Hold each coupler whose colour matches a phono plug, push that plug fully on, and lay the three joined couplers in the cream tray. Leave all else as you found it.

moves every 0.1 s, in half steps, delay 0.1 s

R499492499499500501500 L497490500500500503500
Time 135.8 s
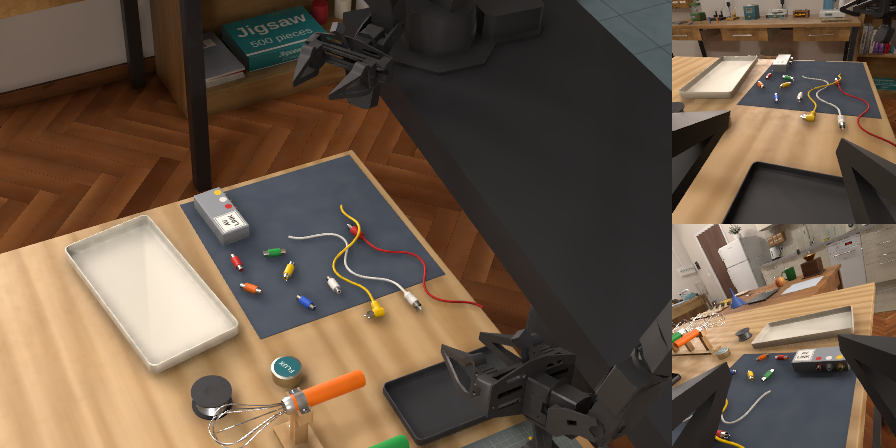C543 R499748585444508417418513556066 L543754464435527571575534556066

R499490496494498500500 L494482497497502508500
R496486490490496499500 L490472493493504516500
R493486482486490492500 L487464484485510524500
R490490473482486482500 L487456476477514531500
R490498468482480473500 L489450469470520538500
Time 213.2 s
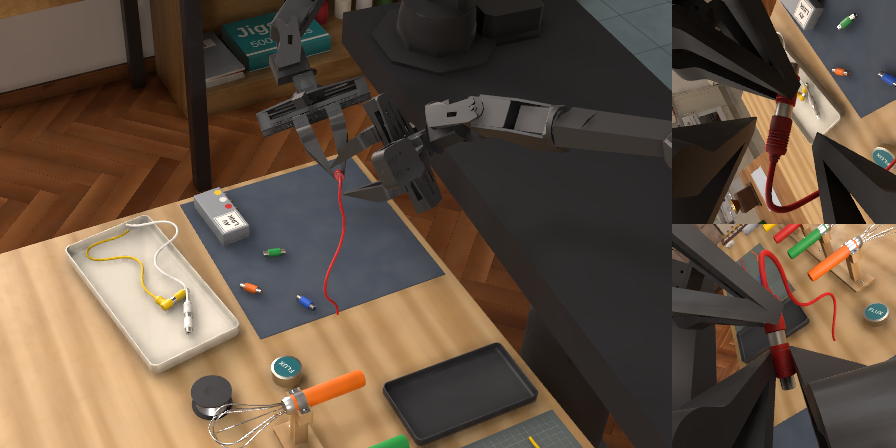C543 R508734519535556425407531479010 L507729513423561518545572447036

R453474493493494524500 L581390487511508511500
R432472492493492535500 L585390483510510513500
R417474493494490542500 L578398484510510513500
R407474495496488547500 L564410487
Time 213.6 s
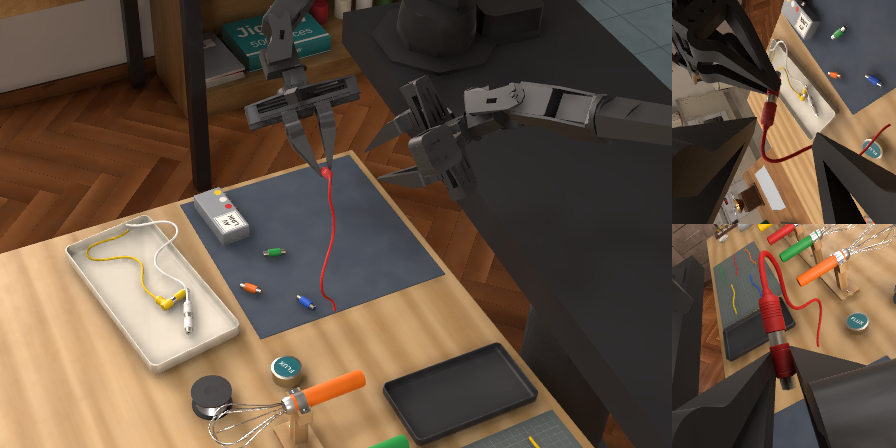C543 R502733518531559425405519476010 L519721511423560522542574447036

R401474495497488551500 L544426493509506508500
R401474495499488552500
R402474496500488554500
R401474495500486554500
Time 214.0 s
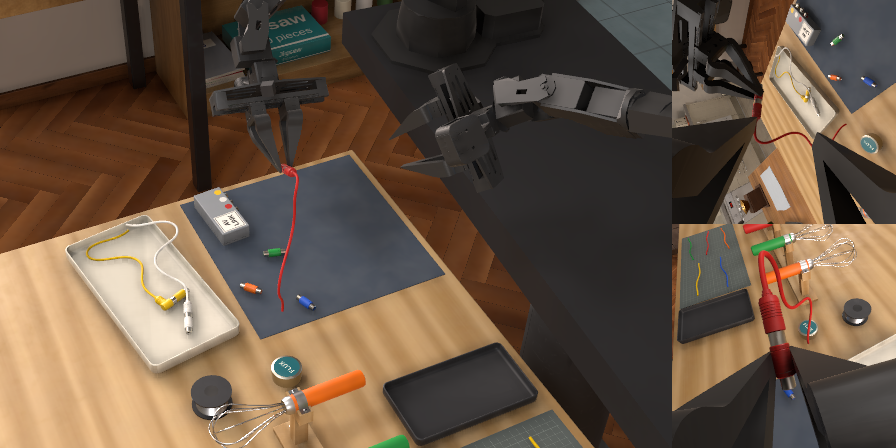C543 R489732518521565427405495469010 L524716510423558525540575447036

R398472495502488552500
R397472496503488554500
R398472498504488552500
R400472499504488552500
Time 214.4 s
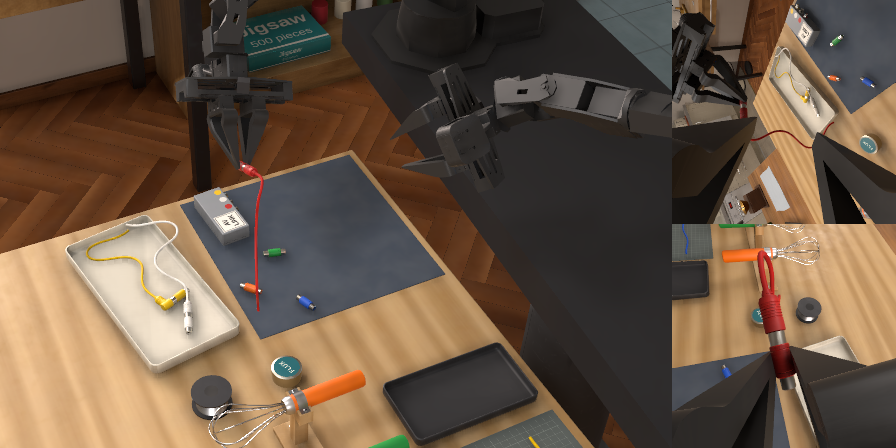C543 R475731518508571430412471461010 L525716510423558525540575447036

R400472499507488552500
R401474500507490552500
R407484500507490547500
R414500502507492538500
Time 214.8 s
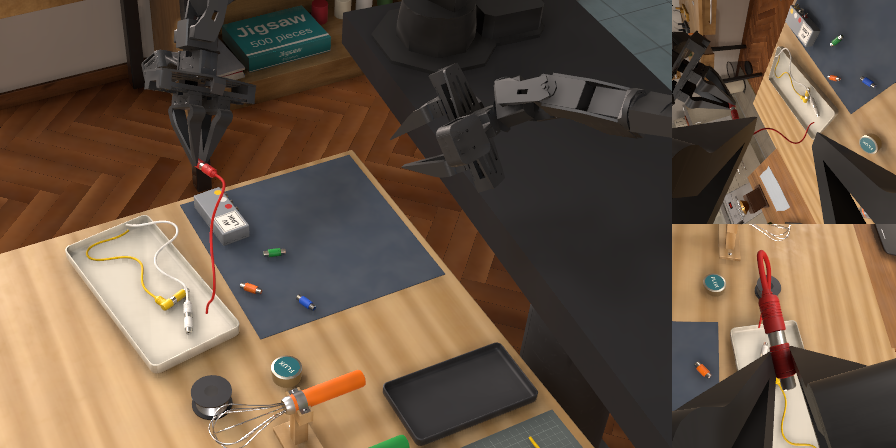C543 R460730518493575434425452453010 L525716510423558525540575447036

R424528512507496524500
R435556523509498511500
R442572533507500504500
R442576538504500501500
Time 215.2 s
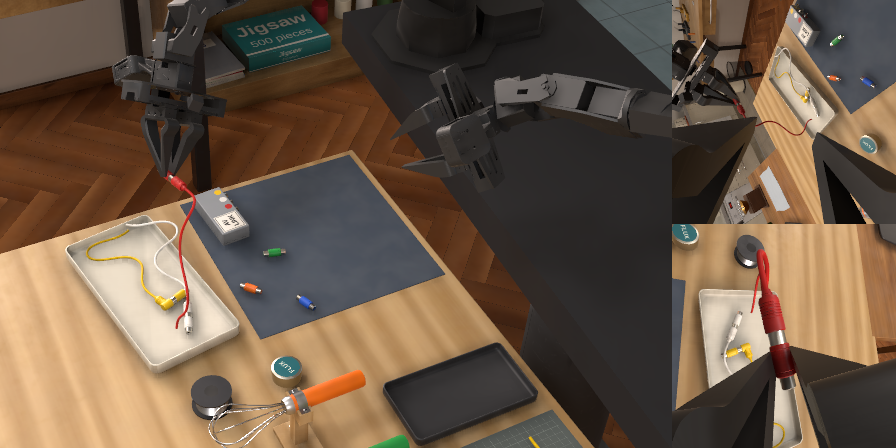C543 R451736519487577438433447448010 L525716510423558525540575447036

R435568540500500503500
R432566543
R432570545500502503500
R437572544500502500500
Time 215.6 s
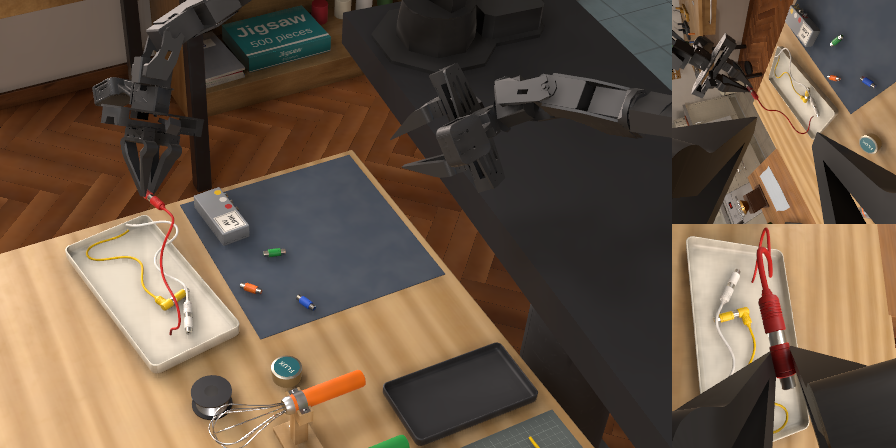C543 R442751526488579441433449446010 L525716510423558525540575447036

R444578537501502499500
R448582530503502497500
R455584523503502497500
R459578519500502497500
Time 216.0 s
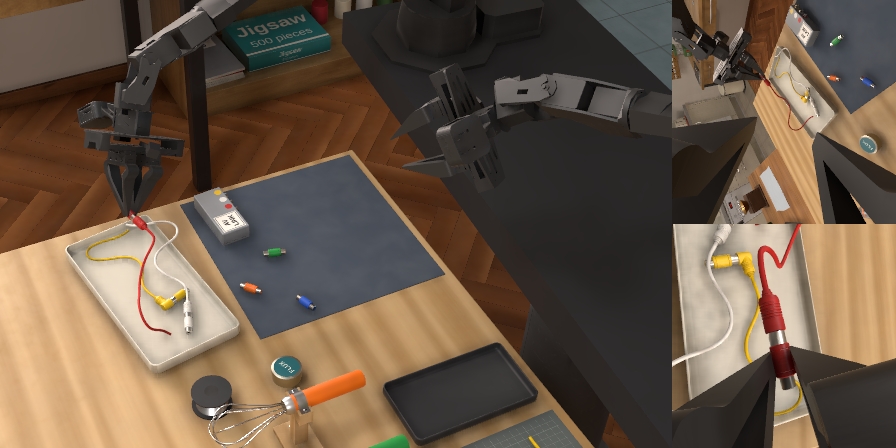C543 R434766533489582443432452444010 L525716510423558525540575447036

R466564514
R470548510 L506456497
R477530503
R480518497
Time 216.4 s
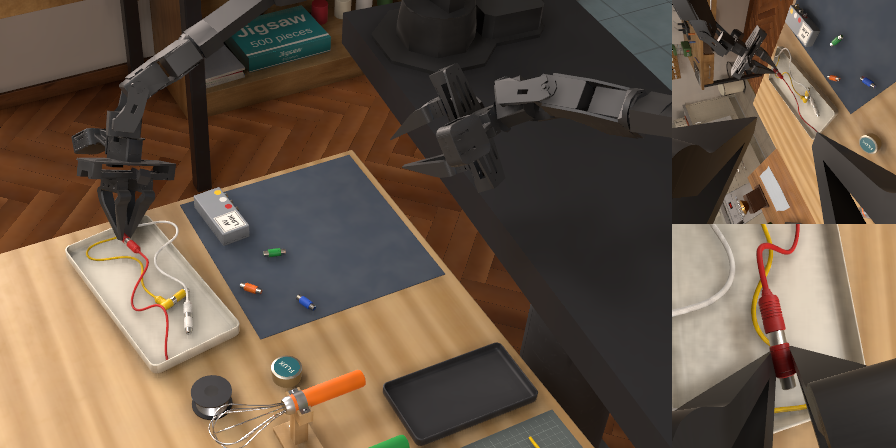C543 R431779535491583444431455444010 L525716510423558525540575447036

R483506494
R486496494
R486488494
hold
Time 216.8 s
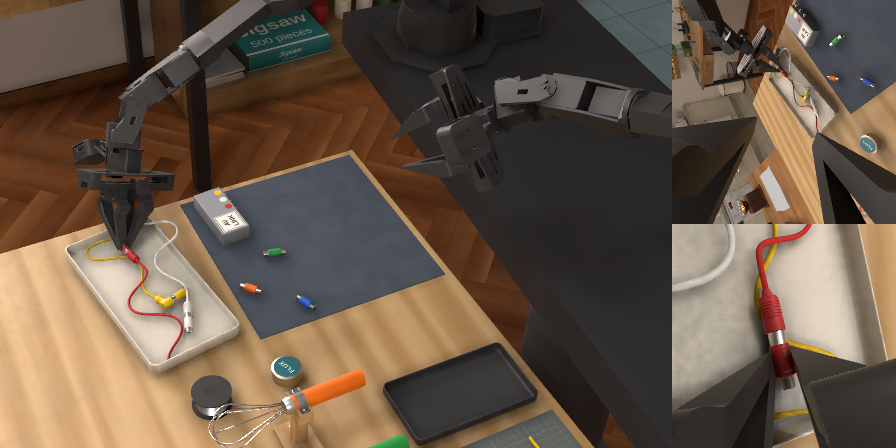C543 R430784536491582444430455444010 L525716510423558525540575447036

hold
R489484494499500504500
R490484496499500504510
R490484496499500504509
L506456497
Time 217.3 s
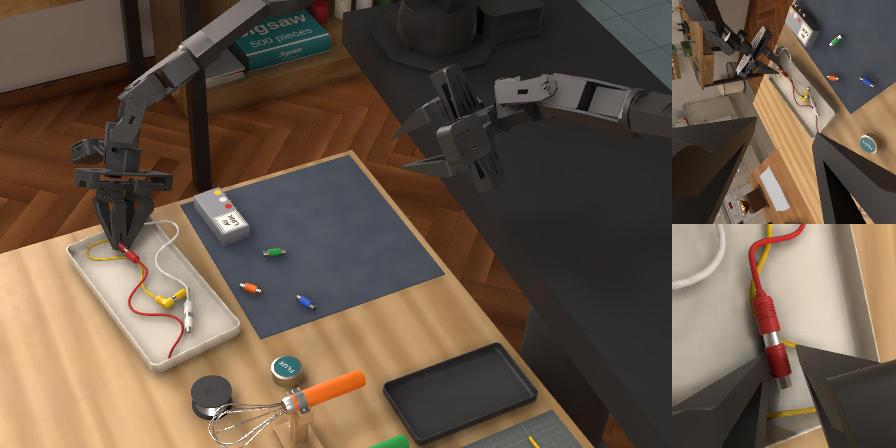C543 R430784535491582444431454445019 L525716510423558525540575447036

hold
R493482499
R494452500496500504500
R496418501494500506500
R501394510
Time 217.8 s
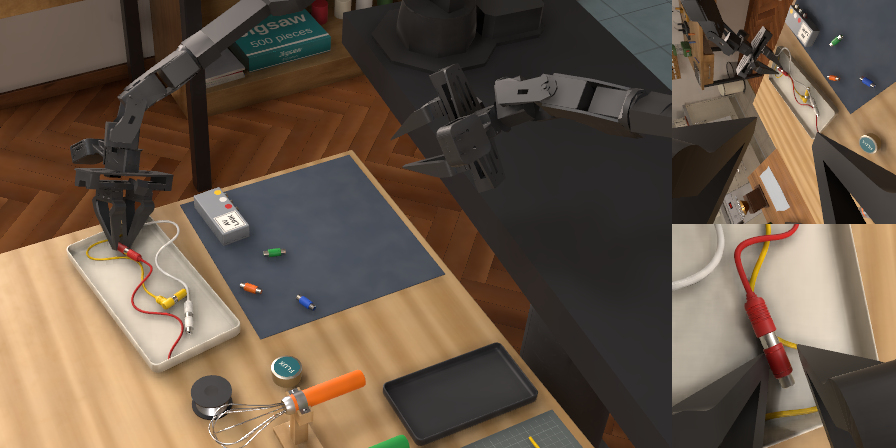C543 R430784535491582444431454445019 L525716510423558525540575447036

R503372514
R507352521
R514346531493500510526
R520342540494500509500
